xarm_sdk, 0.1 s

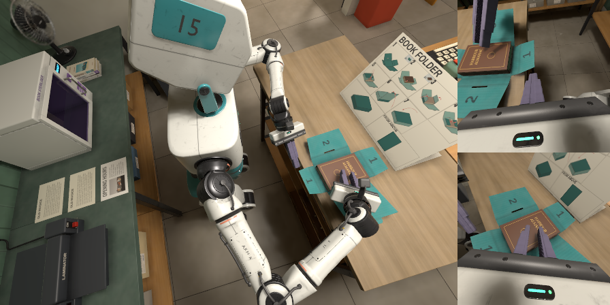R 514 -200 962, 33 68 -65, 89 -45 -1, 22. L 351 -116 923, 19 -68 -71, -96 -26 0, 0. Base. Camera 155 -404 1746, -8 43 -90, 98 -11 -14
right.set_servo_cartesian([513.9, -200.4, 962.1, -179.3, -49.2, 63.0])
right.set_gripper_position(143)
left.set_servo_cartesian([350.6, -116.1, 923.3, 179.9, -45.0, -74.7])
left.set_gripper_position(0)
base.move(0.0, 0.0, 0.0)

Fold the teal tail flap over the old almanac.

right.set_servo_cartesian([511.9, -194.1, 950.0, -179.7, -49.6, 77.7])
right.set_gripper_position(0)
left.set_servo_cartesian([350.6, -116.2, 923.3, 179.9, -45.0, -74.7])
base.move(-0.1, 0.0, 0.0)
